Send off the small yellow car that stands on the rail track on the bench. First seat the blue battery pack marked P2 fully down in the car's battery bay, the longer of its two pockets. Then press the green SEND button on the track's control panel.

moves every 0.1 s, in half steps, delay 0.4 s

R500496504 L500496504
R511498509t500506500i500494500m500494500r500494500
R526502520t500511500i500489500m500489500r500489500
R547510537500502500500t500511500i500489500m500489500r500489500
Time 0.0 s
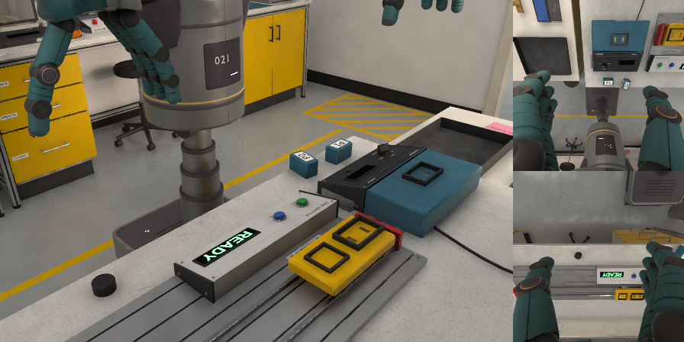C528 R433568441500600500570500572202t500381732i537616735m500616735r463616735e398408519 L587540514500600500431500428201t500620732i537383734m500383734r463383734e539412607

R568514549t500509499i500489499m500489499r500489499
R579518558500504500500t500507499i500489499m500489499r500489499
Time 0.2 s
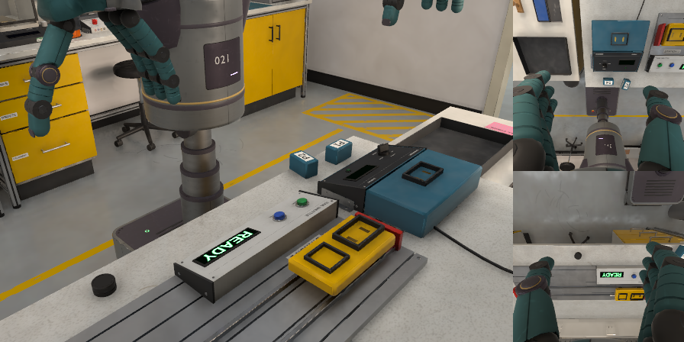C528 R433568441500600500570500572202t500381732i537616735m500616735r463616735e398408519 L587540514500600500431500428201t500620732i537383734m500383734r463383734e539412607

R581518558498504500500t500506500i500489500m500489500r500489500
R579518558500504500500t500507500i500488500m500488500r500488500
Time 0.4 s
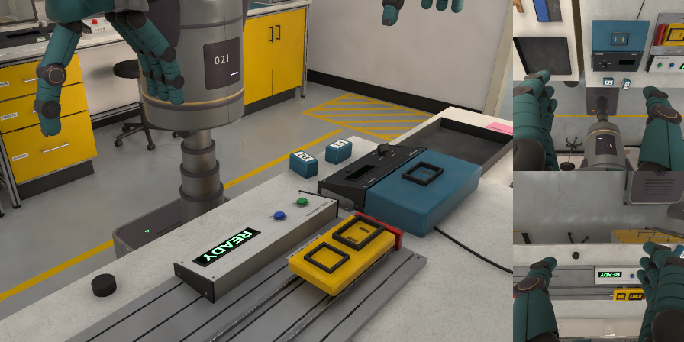C528 R436569443500600500570500572190t500389732i537607735m500607735r463607735e399408519 L587540514500600500431500428201t500620732i537383734m500383734r463383734e539412607

R581518558502504500500t500508500i500487500m500487500r500488500
R579518558502506498500t500508500i500488500m500488500r500488500
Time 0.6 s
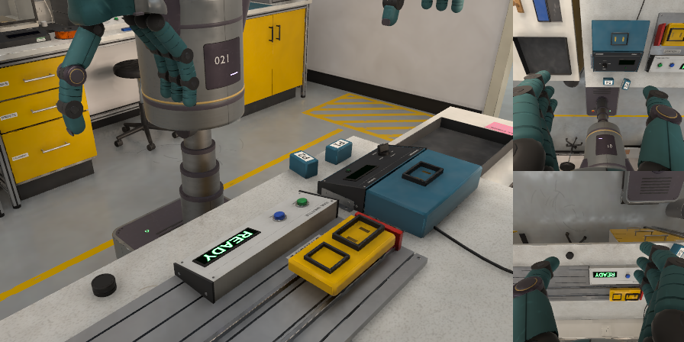C528 R444571449500600500571500571178t500394732i537600735m500600735r463600735e401408519 L587540514500600500431500428201t500620732i537383734m500383734r463383734e539412607

R581518558500506498500t500509500i500488500m500488500r500488500
R579518560500504498500t500509499i500488500m500488500r500488500
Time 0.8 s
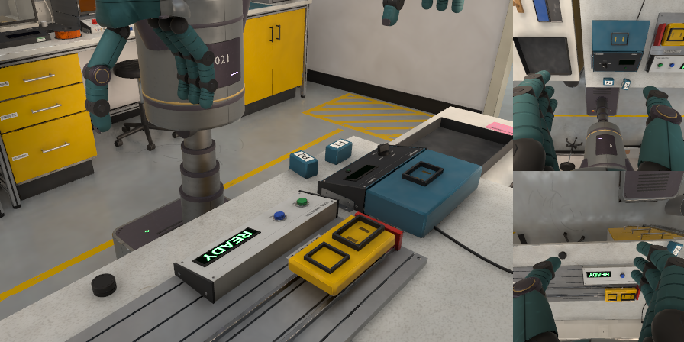C528 R453573454500600499572501569167t500398732i537593735m500593735r463593735e405407519 L587540514500600500431500428201t500620732i537383734m500383734r463383734e539412607

R581518558502504498500t500510499i500488500m500488500r500488500
R579518558502506498500t500511500i500488500m500488500r500488500
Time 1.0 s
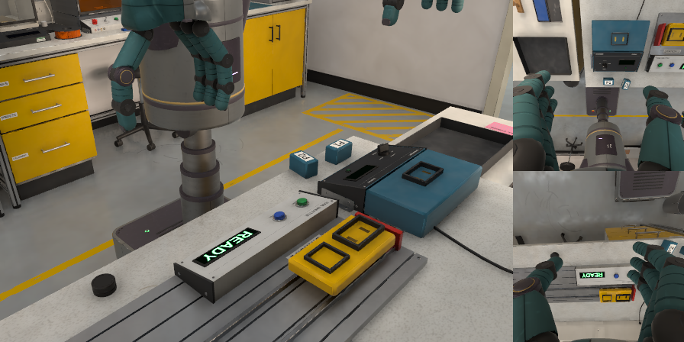C528 R461576460499600500574501568154t500403732i537585734m500585734r463585734e409407519 L587540514500600500431500428201t500620732i537383734m500383734r463383734e539412607

R579520558502506498500t500511500i500488500m500488500r500488500
R579518558500504498500t500512500i500488500m500488500r500488500
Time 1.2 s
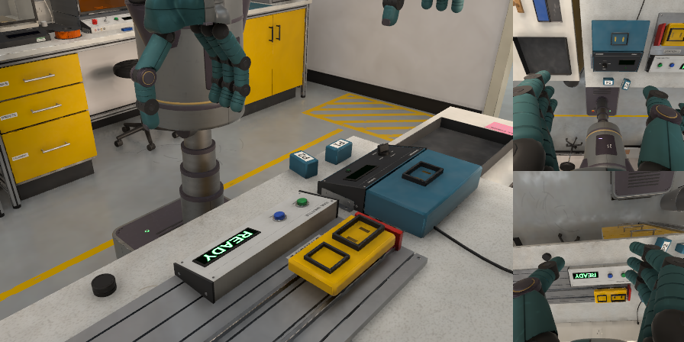C528 R469578466499600499575501566142t500408732i537578734m500578734r463578734e414407518 L587540514500600500431500428201t500620732i537383734m500383734r463383734e539412607

R579520558500504498500t500512500i500488500m500488500r500488500
R579520558500504498500t500511500i500488500m500488500r500488500
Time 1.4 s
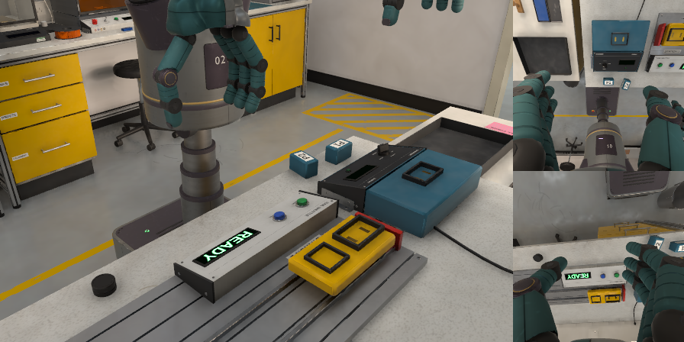C528 R478581472500600500577500564128t500414732i537570734m500570734r463571734e419408518 L587540514500600500431500428201t500620732i537383734m500383734r463383734e539412607

R578524556500506498500t500512500i500488500m500488500r500488500
R576526556t500512500i500495500m500495500r500495500
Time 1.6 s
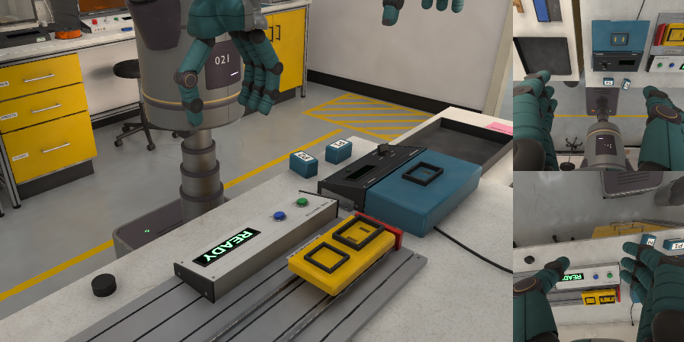C528 R486583478500600500578500562115t500420732i537563734m500563734r463563734e426409517 L587540514500600500431500428201t500620732i537383734m500383734r463383734e539412607

R574530557502504498500t500512500i500496500m500496500r500495500
R574534555500504498500t500512500
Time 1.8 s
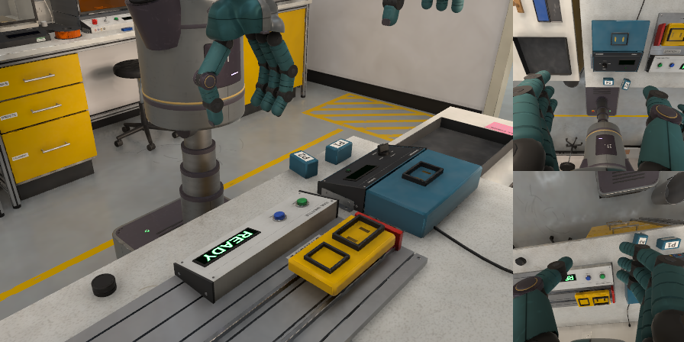C528 R494586484499600500579501561100t500427732i537555734m500555734r463556734e432410517 L587540514500600500431500428201t500620732i537383734m500383734r463383734e539412607

R572540553500504498500t500512500r500498500
R568548551500502498500t500502500i500497500m500497500r500498500
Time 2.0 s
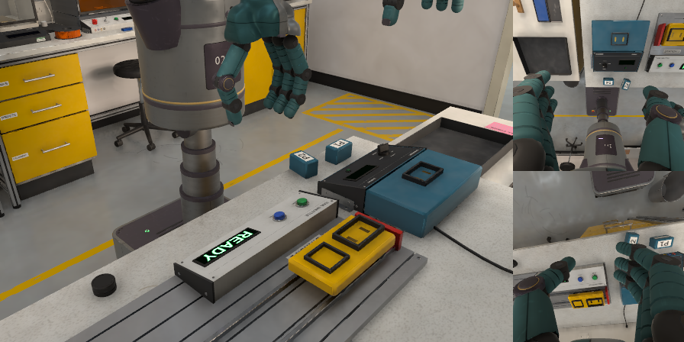C528 R503589489499600499581501559087t500433732i537548735m500548735r463549735e440412518 L587540514500600500431500428201t500620732i537383734m500383734r463383734e539412607

R562556546500502498500t500509498i500494499m500494499r500494499
R549558536t500504500i500499500m500499500r500499500
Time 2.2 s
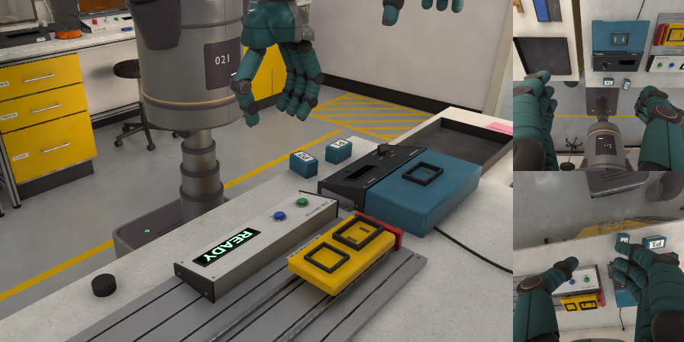C528 R510592495499600500582501558079t500440732i537547735m500547735r463547735e448414518 L588540514500600500431500428201t500620732i537383734m500383734r463383734e539412607

R530554526t500508499i500498500m500498500r500497500
R515542513500500496500t500501501i500503501m500503501r500503501
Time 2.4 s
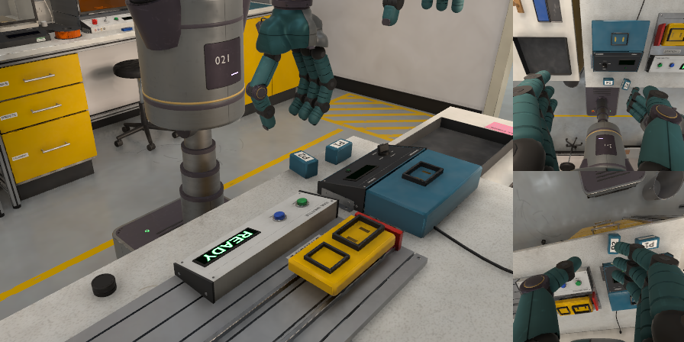C528 R518597500499600500583501556071t500447732i537546735m500546735r463546735e456417519 L588540514500600500431500428201t500620732i537383734m500383734r463383734e539412607

R504530506r500503500
R500516502i500502500m500502500
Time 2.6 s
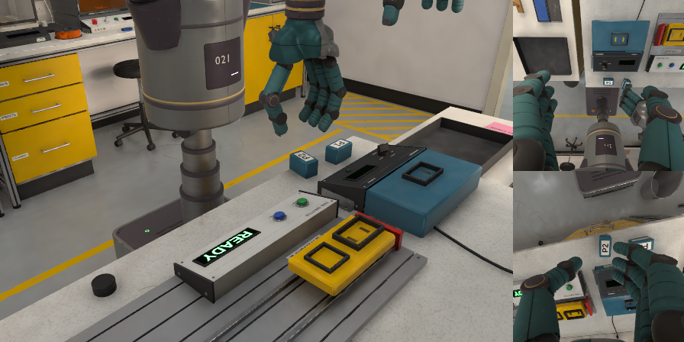C528 R525604505499600500583501556065t500450731i537543734m500543734r463543734e465422520 L588540514500600500431500428201t500620732i537383734m500383734r463383734e539412607

Rr500501500
hold
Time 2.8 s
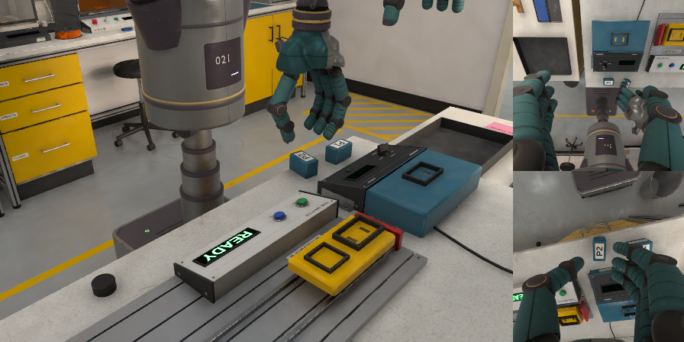C528 R527610507498600500583501556062t500453731i537543734m500543734r463543734e472426520 L588540514500600500431500428201t500620732i537383734m500383734r463383734e539412607

hold
hold
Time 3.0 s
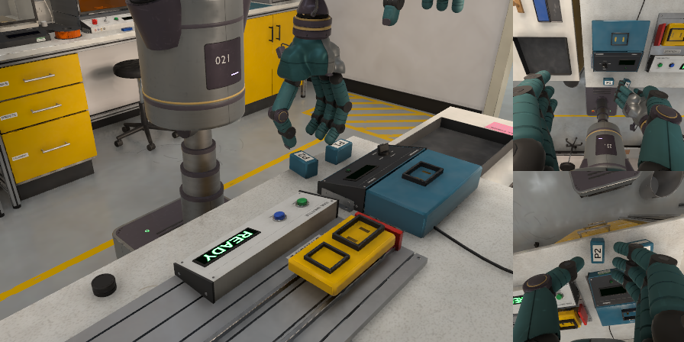C528 R528613507499600500583501556065t500452732i537545735m500545735r463545735e474428520 L588540514500600500431500428201t500620732i537383734m500383734r463383734e539412608

hold
hold
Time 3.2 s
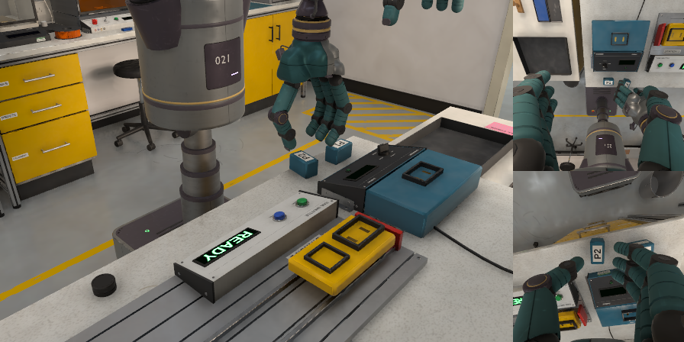C528 R528613507500600500583500556065t500452732i537545735m500545735r463546735e475429520 L588540514500600500431500428201t500620732i537383734m500383734r463383734e539412608

R496494502
hold
R498494502
hold
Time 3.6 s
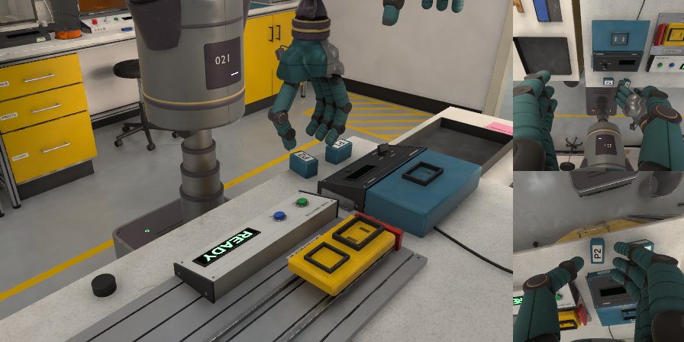C528 R528613507500600500583500556066t500452732i537545735m500545735r463546735e474429520 L588540514500600500431500428201t500620732i537383734m500383734r463383734e539412607

hold
R496512502
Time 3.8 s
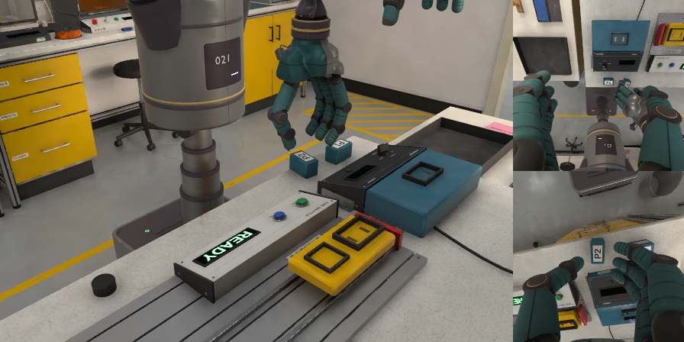C528 R528613507500600500583500556066t500452732i537545735m500545735r463546735e474429520 L588540514500600500431500428201t500620732i537383734m500383734r463383734e539412607

R494530502t500503500i500497500m500497500r500497500
R492544501t500505500i500495500m500495500r500495500
R494546500t500505500i500495500m500495500r500495500
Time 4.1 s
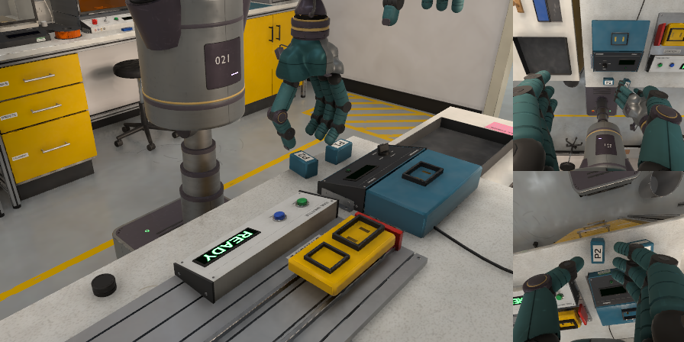C528 R528613507500600500583500556066t500452732i537545735m500545735r463546735e474428520 L588540514500600500431500428201t500620732i537383734m500383734r463383734e539412607

R498540502t500504499i500498500m500498500r500498500
R498532504t500502500i500499500m500499500r500498500
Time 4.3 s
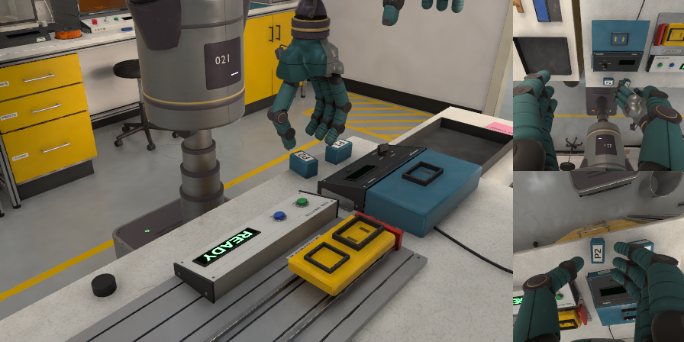C528 R528614507500600500583500556066t500452732i537545735m500545735r463546735e474429519 L588540514500600500431500428201t500620732i537383734m500383734r463383734e539412607

R498520502t500505499i500498500m500498500r500497500
R498512502t500499500i500499500m500499500r500499500
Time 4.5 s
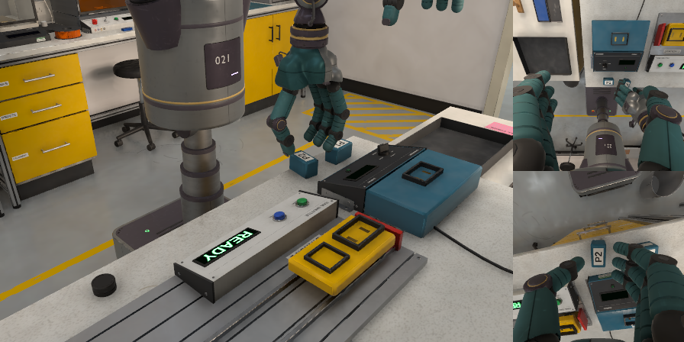C528 R527619507500600500583500556061t500454732i537543735m500543735r463543735e477432518 L588540514500600500431500428201t500620732i537383734m500383734r463383734e539412607

R498504502t500499500
R498500502
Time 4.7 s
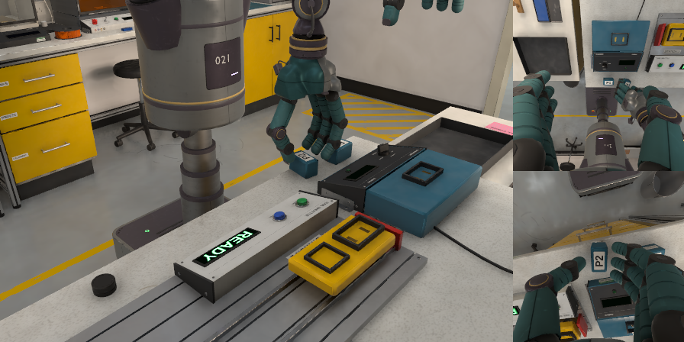C528 R527624507500600500583500555056t500456732i537541735m500541735r463541735e480436518 L588540514500600500431500428201t500620732i537383734m500383734r463383734e539412607

hold
Rt500502500i500497500m500497500r500497500
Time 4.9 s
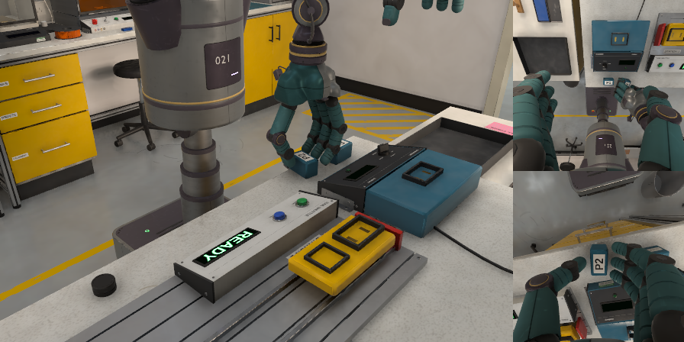C528 R527627507500600500583500556054t500458732i537540734m500540734r463540735e481438517 L588540514500600500431500428201t500620732i537383734m500383734r463383734e539412607

Rt500504500i500495500m500495500r500495500
hold
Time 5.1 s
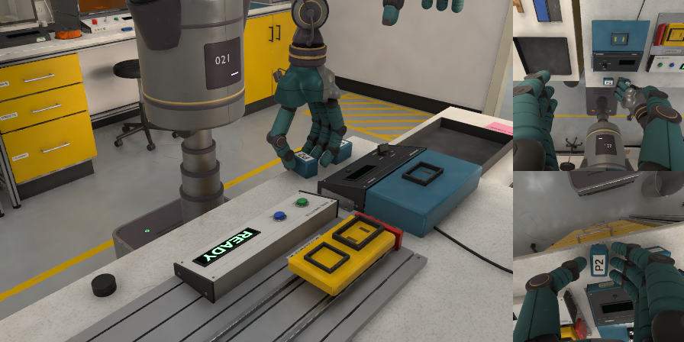C528 R527627507500600500583500556054t500458731i537540734m500540734r463539735e482439518 L588540514500600500431500428201t500620732i537383734m500383734r463383734e539412608

Rt500504500i500495500m500495500r500495500
Rt500504500i500495500m500495500r500495500
Ri500495500m500495500r500495500
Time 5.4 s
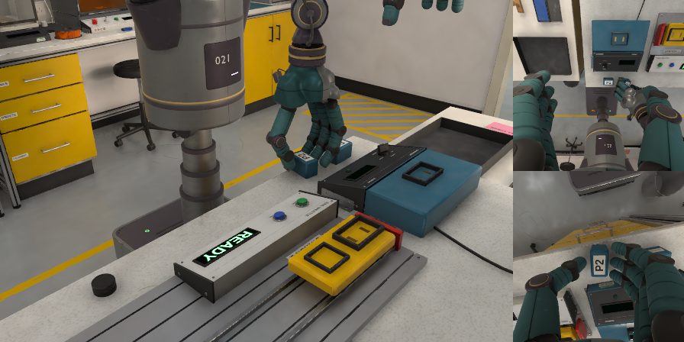C528 R527628507500600500583500556053t500458731i537539734m500539734r463539735e482439518 L588540514500600500431500428201t500620732i537383734m500383734r463383734e539412607

Rt500504500i500495500m500495500r500495500
Rt500504501i500495500m500495500r500495500
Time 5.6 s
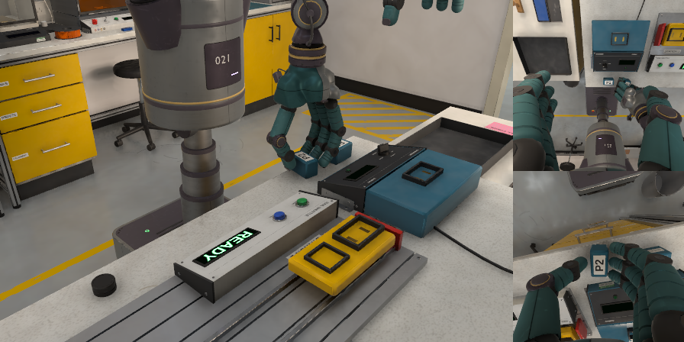C528 R527628507500600500583500556047t500460731i537536734m500536734r463535734e482439518 L588540514500600500431500428201t500620732i537383734m500383734r463383734e539412607

Rt500499500i500499500m500499500r500499500
Rt500505498i500498499m500498499r500498499
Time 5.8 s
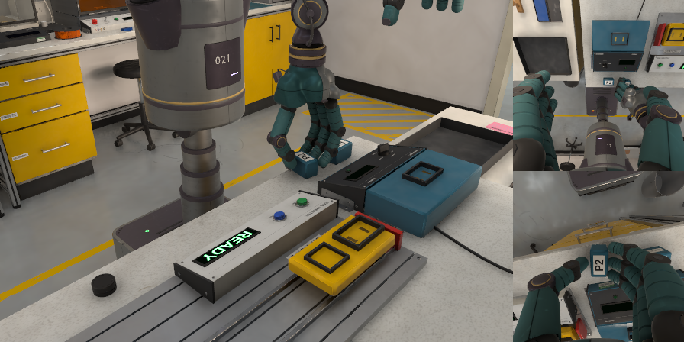C528 R527628507500600500583500556042t500462731i537533734m500533734r463533735e482439518 L588540514500600500431500428201t500620732i537383734m500383734r463383734e539412607

Rt500511496i500495498m500495498r500495498
Rt500516495i500493497m500492497r500493497
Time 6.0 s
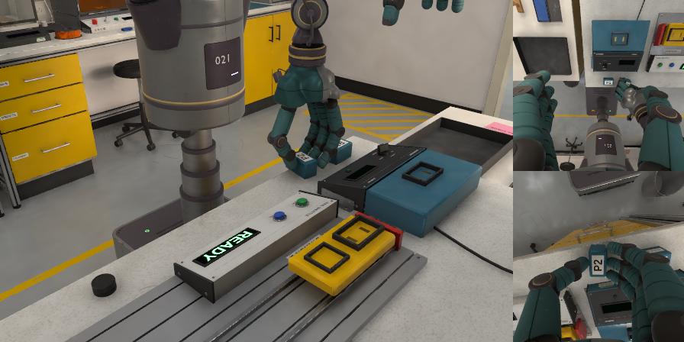C528 R527628507500600500583500556038t500464731i537530735m500530735r463530735e482439518 L588540514500600500431500428201t500620732i537383734m500383734r463383734e539412607

Ri500493498r500493498
Ri500492498m500492498r500492498
hold
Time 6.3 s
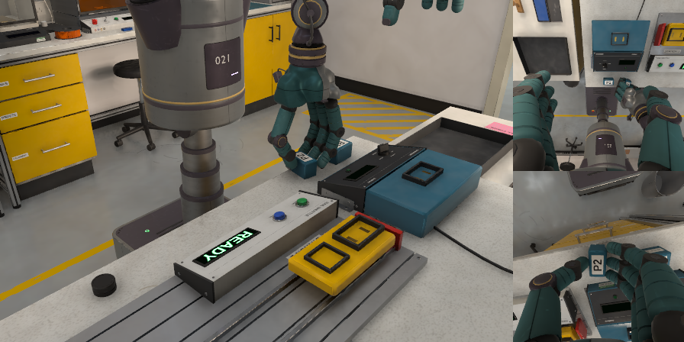C528 R527627507500600500583500556038t500464732i537529735m500530735r463529735e482438518 L588540514500600500431500428201t500620732i537383734m500383734r463383734e539412607

hold
hold
R500476502
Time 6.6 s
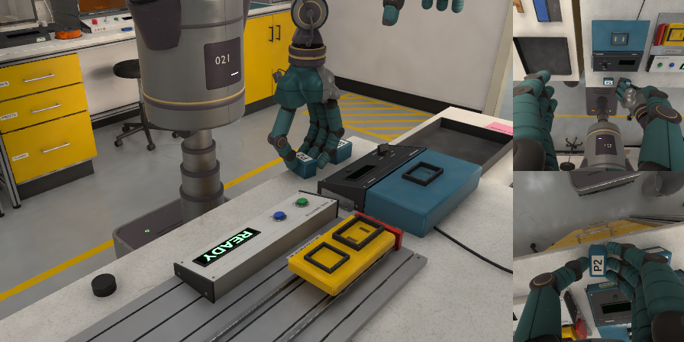C528 R527628507500600500583500556035t500466731i537529734m500529734r463528734e482439518 L588540514500600500431500428201t500620732i537383734m500383734r463383734e539412607

R500452502500502500500
R500420500500508500500
R498400498500514502500
R503392486500522502500
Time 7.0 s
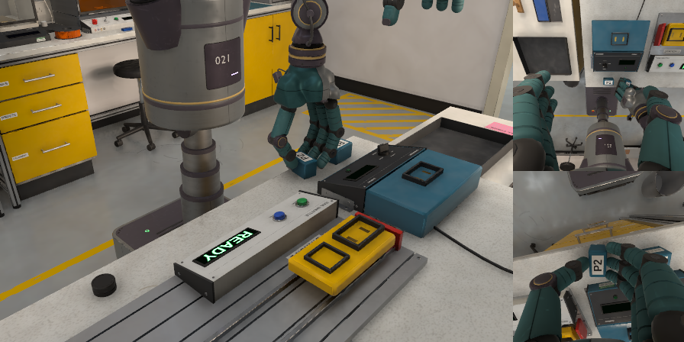C528 R527628507500600500583500556035t500466731i537529734m500529734r463528734e482439518 L588540514500600500431500428201t500620732i537383734m500383734r463383734e539412607

R506398469500530502500
R512418445500534500500
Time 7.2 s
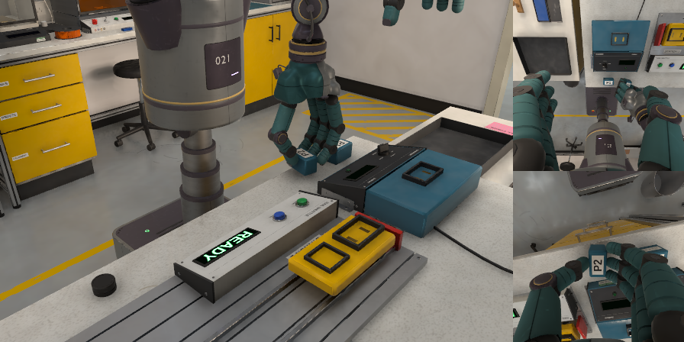C528 R527623507500600500583500555035t500466731i537529734m500529734r463528734e480435518 L588540514500600500431500428201t500620732i537383734m500383734r463383734e539412607

R514442425502536500500
R515468413502538502500
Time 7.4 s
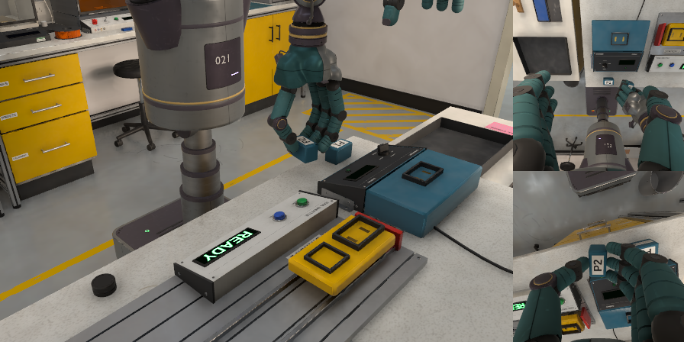C528 R527613507500600500586500551035t500466731i537529734m500529734r463528734e475428520 L588540514500600500431500428201t500620732i537383734m500383734r463383734e539412607

R515484411500538502500
R516496417500536500500
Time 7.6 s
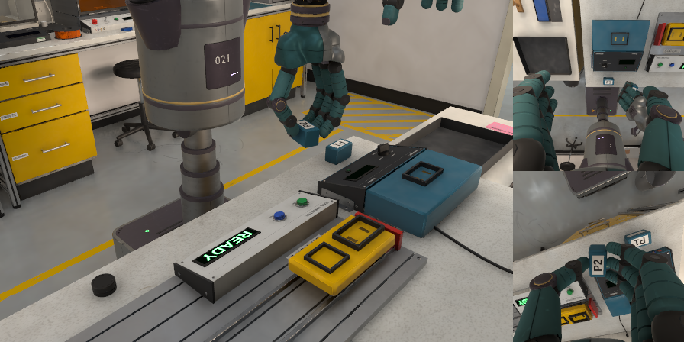C528 R528603504500600499591500542035t500466731i537529734m500529734r463528734e469422522 L587540514500600500431500428201t500620732i537383734m500383734r463383734e539412607

R516496419498536498500 L498496504
R514496421496538498500
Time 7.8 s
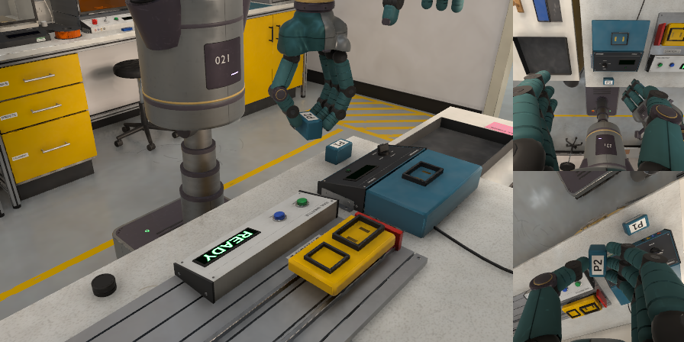C528 R529596497500600499595500530035t500466731i537529734m500529734r463528734e465421521 L588540514500600500431500428201t500620732i537383734m500383734r463383734e539412607

R516494421496538498500
R514496421498536498500
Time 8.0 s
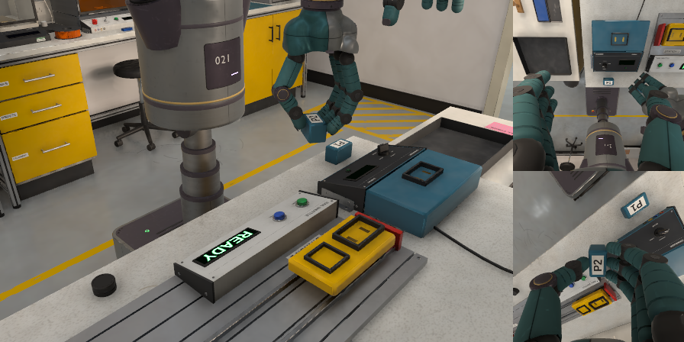C528 R531595487499600501599501516035t500466731i537529734m500529734r463528734e465423518 L588540514500600500431500428201t500620732i537383734m500383734r463383734e539412607

R516496419496536498500
R516498419496536498500
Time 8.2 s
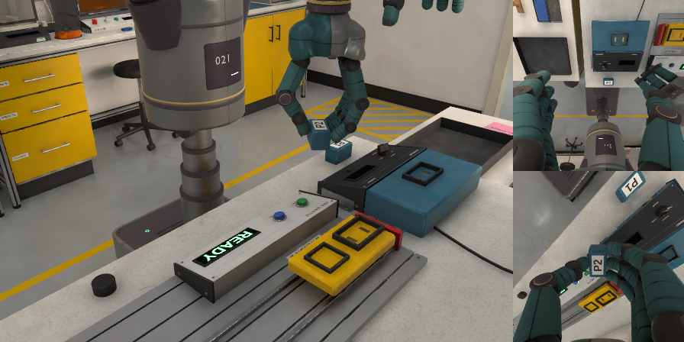C528 R533595479499600502600501503035t500466731i537529734m500529734r463528734e466427515 L588540514500600500431500428201t500620732i537383734m500383734r463383734e539412608

R516496419496536498500
R515496413496536498500
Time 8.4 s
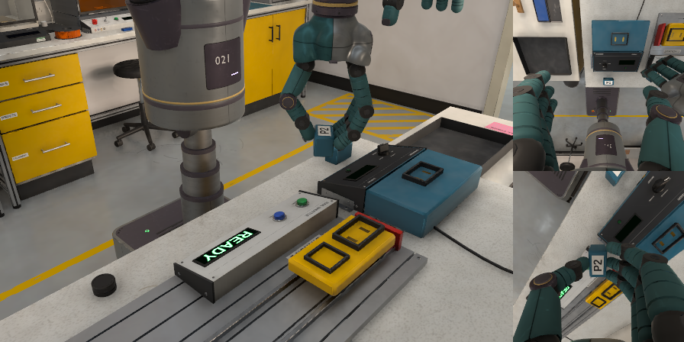C528 R535595470499600501599501488035t500466731i537529734m500529734r463528734e467430513 L587540514500600500431500428201t500620732i537383734m500383734r463383734e539412608

R519496408496536498500
R519498404496534498500
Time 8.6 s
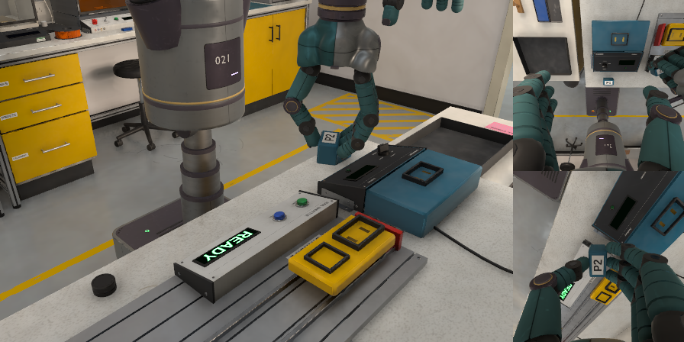C528 R536595461499600502597501475035t500466731i537529734m500529734r463528734e469434511 L587540514500600500431500428201t500620732i537383734m500383734r463383734e539412608

R519500402496532498500
R517508412496526498500
